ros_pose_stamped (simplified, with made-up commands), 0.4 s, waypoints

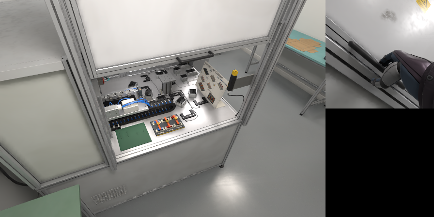R 277 -636 10, 25 -80 -54, 16 -52 84, 36, tips 12 15 104, 18 64 106, 4 63 105, -10 64 102, -23 66 91. Base. Camera 202 -2755 1252, 5 72 -69, 100 -8 0
pose: {position: {x: 0.2766, y: -0.6360, z: 0.0104}, orientation: {x: 0.868, y: 0.131, z: 0.071, w: 0.474}}
gripper: {position: 0.0362}
thumb: {thumb_x: 0.0125, thumb_y: 0.0148, thumb_z: 0.1040}
index: {index_x: 0.0178, index_y: 0.0642, index_z: 0.1058}
middle: {middle_x: 0.0040, middle_y: 0.0632, middle_z: 0.1050}
ring: {ring_x: -0.0100, ring_y: 0.0639, ring_z: 0.1023}
little: {little_x: -0.0228, little_y: 0.0658, little_z: 0.0913}
base: {forward: 0.0000, left: 0.0000, turn_left: 0.000}

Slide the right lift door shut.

pose: {position: {x: 0.2583, y: -0.5742, z: 0.0472}, orientation: {x: 0.867, y: 0.128, z: 0.072, w: 0.475}}
gripper: {position: 0.0361}
thumb: {thumb_x: 0.0129, thumb_y: 0.0148, thumb_z: 0.1040}
index: {index_x: 0.0178, index_y: 0.0641, index_z: 0.1058}
middle: {middle_x: 0.0030, middle_y: 0.0633, middle_z: 0.1053}
ring: {ring_x: -0.0100, ring_y: 0.0641, ring_z: 0.1023}
little: {little_x: -0.0229, little_y: 0.0658, little_z: 0.0913}
